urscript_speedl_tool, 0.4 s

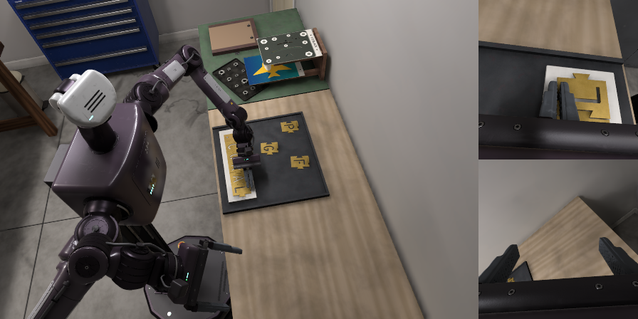R -102 762 218, 80 60 4, -27 42 -86, 110. L -88 1247 734, 7 65 -76, -99 -5 -14, 3. Base. Camera 2194, -9 82 57, 99 10 0

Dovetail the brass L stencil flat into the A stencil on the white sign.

speedl(in_tool([0.000, 0.000, 0.000, 0.00, 0.00, 0.00]), a=5) # right
rq_move(0) # right
speedl(in_tool([-0.003, 0.004, 0.000, 0.07, -0.01, 0.08]), a=5) # left
rq_move(254) # left
set_base([0.000, 0.000, 0.000])
